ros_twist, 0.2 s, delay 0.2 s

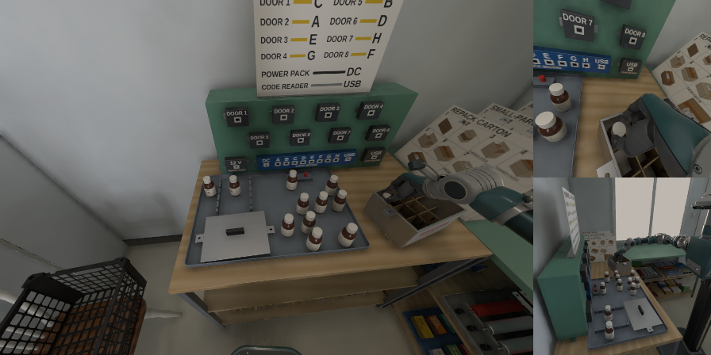R 550 -401 114, 11 33 -94, 93 -38 -2, 12, tips 16 27 124, 16 63 126, 6 45 63, -10 43 56, -22 41 51. Base. Camera 135 -3 579, 73 3 -69, 4 -100 0

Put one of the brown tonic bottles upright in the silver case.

twist: {linear: {x: -0.004, y: 0.001, z: -0.003}, angular: {x: 0.00, y: 0.00, z: 0.00}}
gripper: {position: 0.000}
thumb: {thumb_x: 0.000, thumb_y: 0.000, thumb_z: 0.000}
index: {index_x: 0.000, index_y: 0.000, index_z: 0.000}
middle: {middle_x: 0.000, middle_y: 0.000, middle_z: 0.000}
ring: {ring_x: 0.000, ring_y: 0.000, ring_z: 0.000}
little: {little_x: 0.000, little_y: 0.000, little_z: 0.000}
cmd_vel: {linear: {x: 0.000, y: 0.000}, angular: {z: 0.00}}
